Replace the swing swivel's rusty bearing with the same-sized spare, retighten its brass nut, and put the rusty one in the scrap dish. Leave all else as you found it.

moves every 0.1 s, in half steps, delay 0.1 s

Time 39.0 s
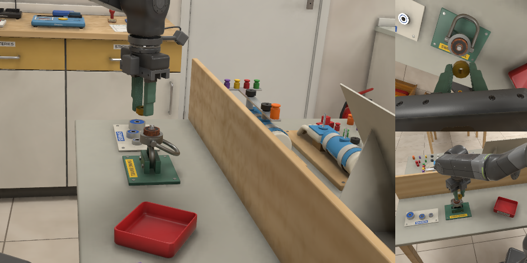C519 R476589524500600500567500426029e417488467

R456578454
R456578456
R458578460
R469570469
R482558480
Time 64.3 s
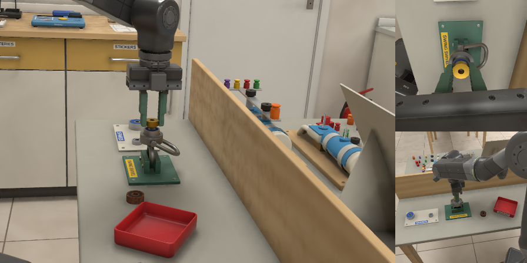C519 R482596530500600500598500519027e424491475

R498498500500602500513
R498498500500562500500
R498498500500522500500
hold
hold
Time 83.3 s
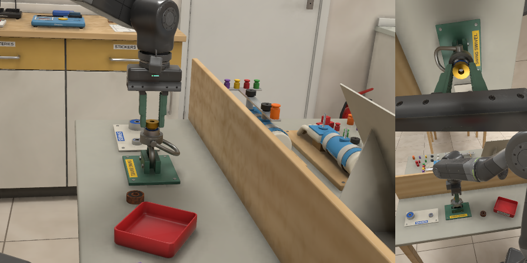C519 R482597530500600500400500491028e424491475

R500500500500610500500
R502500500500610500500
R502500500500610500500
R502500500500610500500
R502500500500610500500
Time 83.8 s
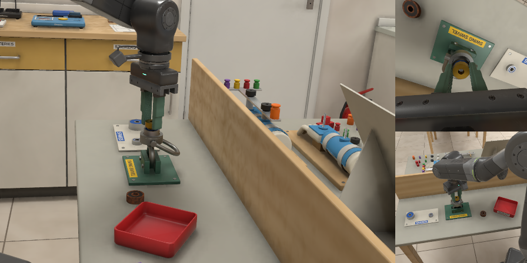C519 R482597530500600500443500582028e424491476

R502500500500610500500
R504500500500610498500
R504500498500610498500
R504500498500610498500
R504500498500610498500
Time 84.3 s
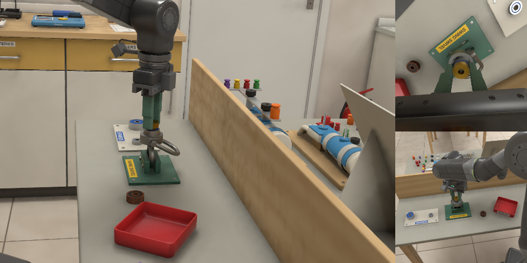C519 R482597530500600500542500591028e424491476

R502500498500610500500
R502500496500610500500
R502500496500610498500
R502500496498610500500
R502500496498604500512
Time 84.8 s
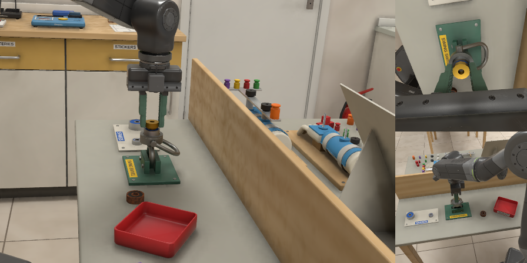C519 R482597530500600500600500509028e424491476

R502500496500564498500
R500500496500522500500
hold
hold
hold
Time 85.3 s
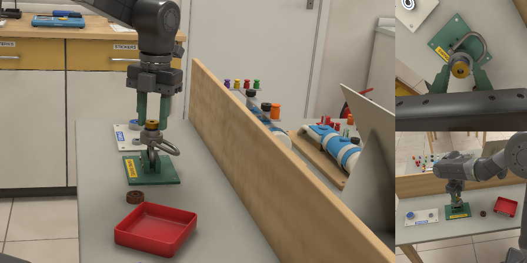C519 R483597530499600500592501460040e424492476

R500498498500454498500
R500498498500408498500
R498498500500392500500
R498498500500390500500
R498498498500390500500
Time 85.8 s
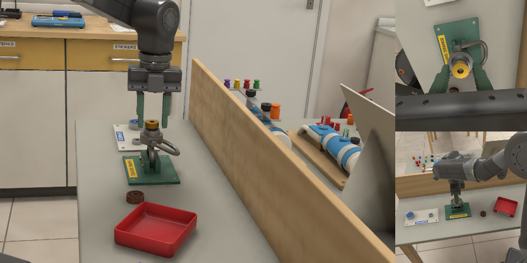C519 R483597530500600500597500524040e424492476

R498498498500392500500
R500500498500392500500
R500500498500390500500
R498498498500390500500
R498498500500390500500
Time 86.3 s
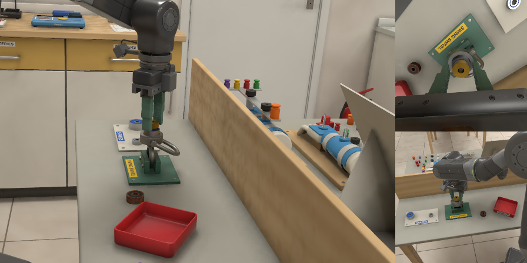C519 R483597530500600500528500596040e424491476

R498500500500392500500
R500500498500392500500
R500498498500390500500
R498498498500390500500
R498498498500392500500
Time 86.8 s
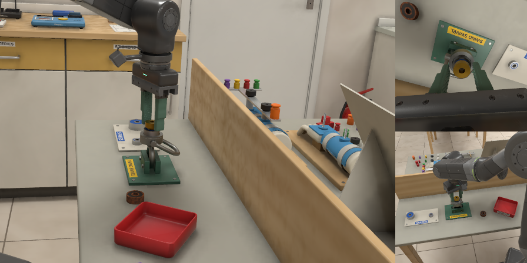C519 R483597530500600500431500573040e424491476

R498498498500392500500
R500498500500390500500
R500500500500390500500
R498500498500390498500
R498498498500392498500
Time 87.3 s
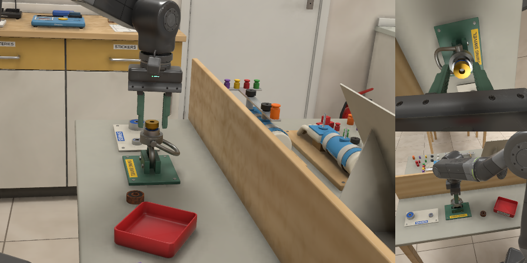C519 R483597530500600500403500477040e424492476

R498498498500392500500
R500498500500390500500
R500498500500390500500
R498498498500398500500
R498500498500438500500
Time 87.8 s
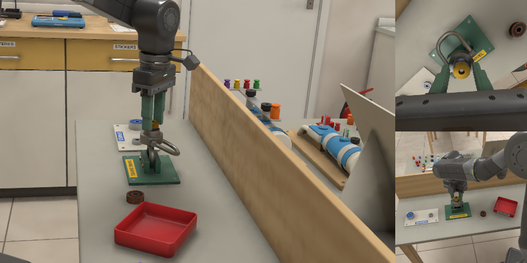C519 R483597530500600500469500405040e424492476

R498498498500478500500
hold
R500498500502500500460
hold
hold
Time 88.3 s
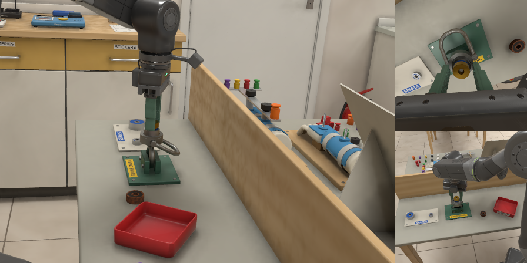C519 R483597530500600500488500401040e424492476

R498500498
hold
hold
hold
hold
R498498498500508500500
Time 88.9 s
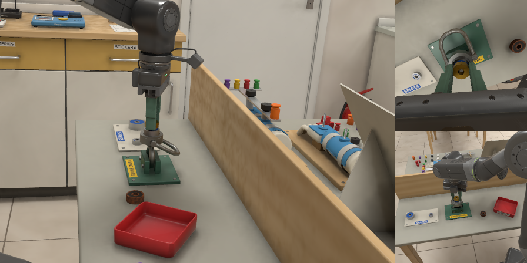C519 R483597530500600500488500401027e424492476

R498498498500548500500
R498498498500588500500
R498498498500606500500
R498498500500608500500
R498498500500610500500
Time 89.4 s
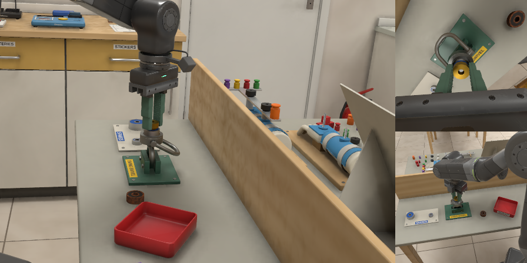C519 R483597530500600500437500422027e424491476

R500498500500610500500
R500498500500610500500
R500498500500610500500
R500498500500610500500
R500498500500610500500
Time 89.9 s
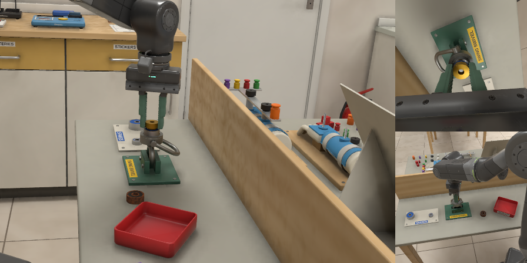C519 R482597530500600500401500515027e424491476

R502498500500608500500
R502498500500608500500
R502498500500610500500
R502498500500610500500
R502498500500610500500
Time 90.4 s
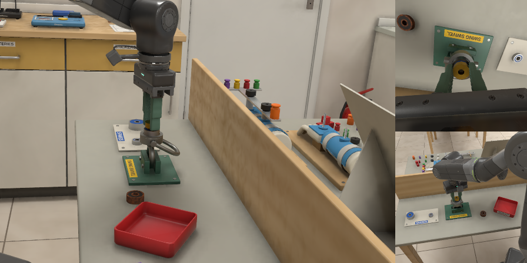C519 R482597530500600500463500593027e424491476

R504498500500610500500
R504498498500610500500
R504498498500610500500
R504498498500610500500
R502498498500610500500
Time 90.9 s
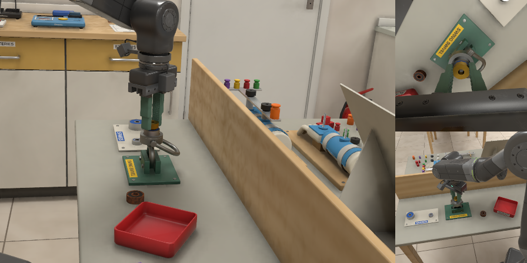C519 R482597530500600500561500579027e424492476

R502498498500602500500
R500498500500592500500
R500498500500584500500
R502498500500578498500
R502498500500570498500
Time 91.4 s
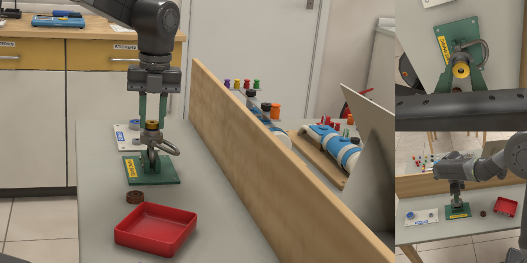C519 R482597530499600500600501502028e424492476

R502498500502560500521
R502498500502538500500
hold
R500500498
hold
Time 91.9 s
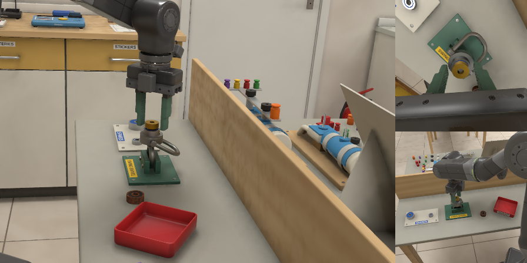C519 R483597530500600500592500461050e424492476

hold
hold
R498476498
R497456494
R495452470
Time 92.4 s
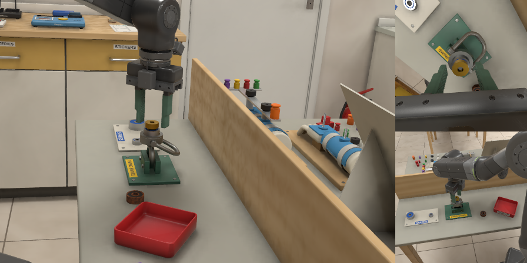C519 R483594530500600500592500461050e423491475

R495464444
R491504425
R490546419
R490564417498500500500
R490566419
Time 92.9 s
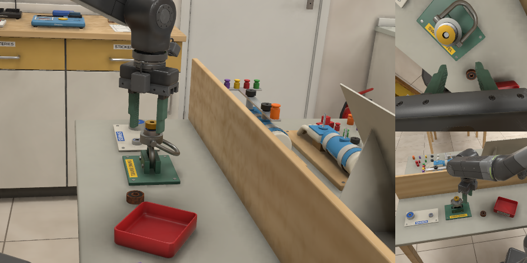C519 R481595513500600501592500461050e419488465

R491564421
R491558427
R493544442
R496530462
R496514482
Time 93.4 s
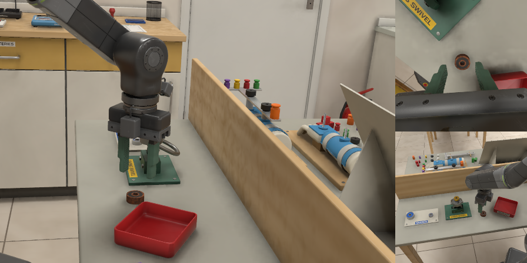C519 R479610494500600500592500461050e421487462

R497504494
hold
hold
R500514500
R500530500
R498536500
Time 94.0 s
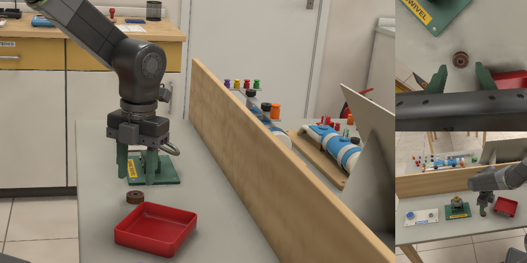C519 R479613493500600500592500461050e422488463

R498536500
R498528498
R500516498
R500506500
hold
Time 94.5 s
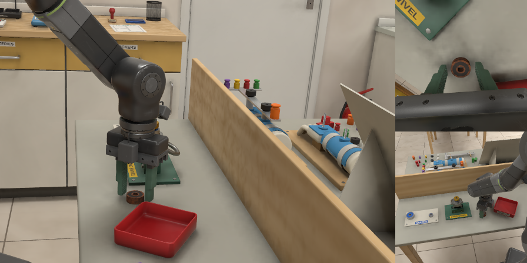C519 R479621492500600500592500461050e427490467

hold
R498498498500500500460
R498498498500500500460
R498500500500500500460
R498500500500500500460
R500500500500500500490
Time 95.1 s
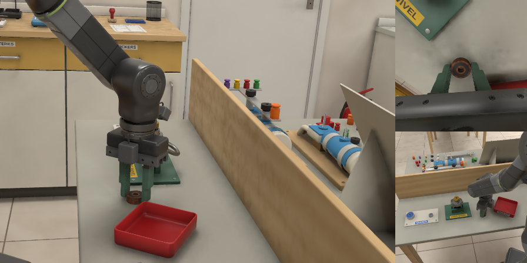C519 R479621492500600500592500461034e427490468

R500500500500500500490
R498500500500500500490
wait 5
R500476498
R501452494
R508432475
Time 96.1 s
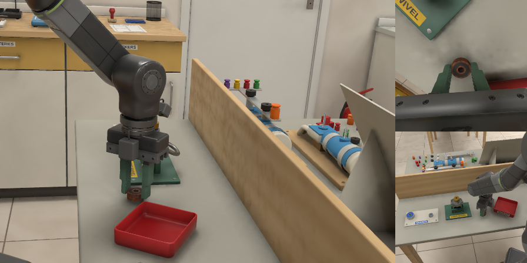C519 R479618492500600500592500461034e426490466

R517428450
R529450425
R535482406
R537500402
R535506406
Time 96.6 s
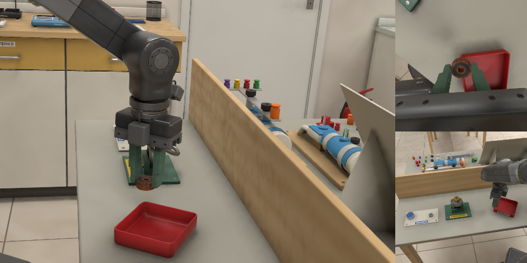C519 R486606474499600500592501461034e419486455

R527506427
R517504450
R510500475
hold
R498500500
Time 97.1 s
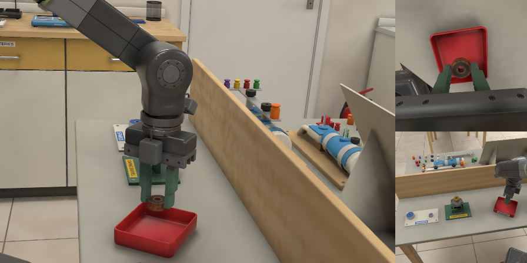C519 R492607460500600500592500461034e423487452

hold
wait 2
R500498502
hold
R498500502
hold
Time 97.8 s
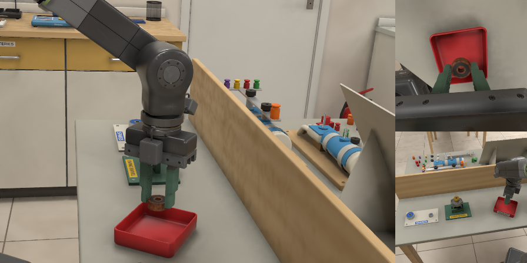C519 R492607460500600500592500461034e423487452

hold
hold
R498514500
R498532500
R500546500
R500548500
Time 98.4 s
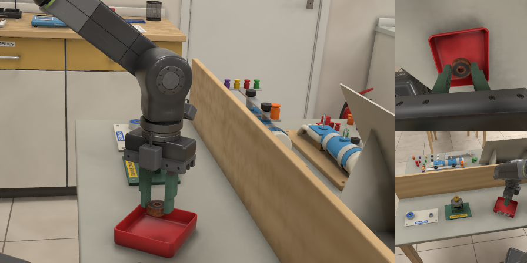C519 R491611460500600500592500461034e426487453

R498538500
R498524500
R498512500
R498504500
hold
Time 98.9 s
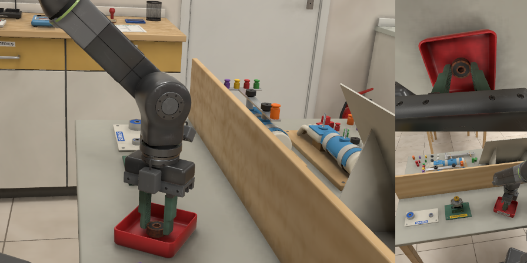C519 R492620460500600500592500461034e433490456

R498500500
hold
hold
R498498500500500500514
hold
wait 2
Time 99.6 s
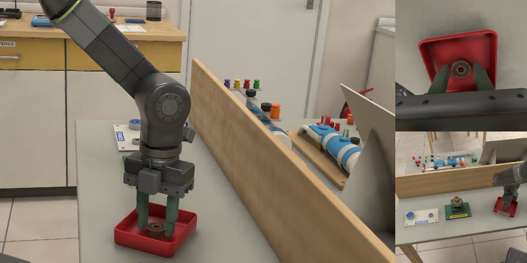C519 R491620460500600500592500461048e434490456

R500496500
R498480500
R498458500
R498432500
R498412500500500500540
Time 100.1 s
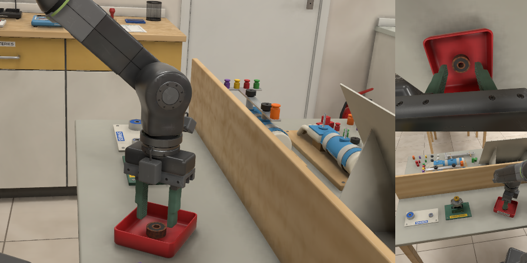C519 R491614460499600500592500461048e430488454

R498406500500500500540
R498412500500500500540
R500432500500500500540
R500454500500500500532
R498478500
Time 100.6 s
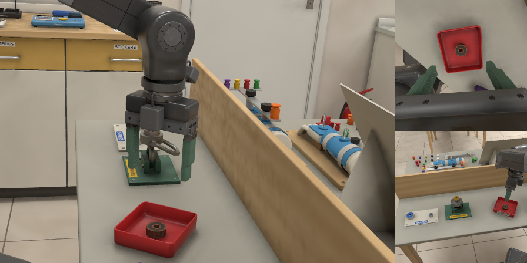C519 R491592460500600500592500461088e414485448

hold
hold
hold
hold
hold
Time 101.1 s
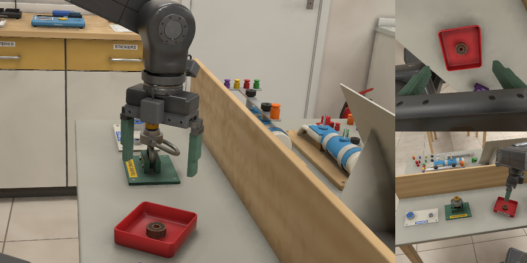C519 R491590460500600500592500461110e413485448

hold
hold
hold
hold
hold
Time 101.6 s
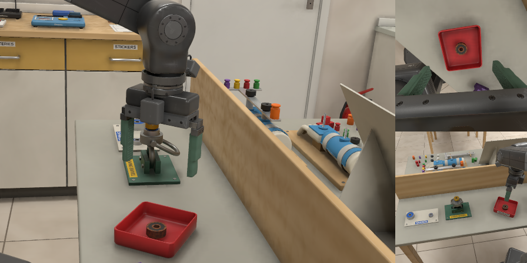C519 R491590460500600500592500461110e413485448

done
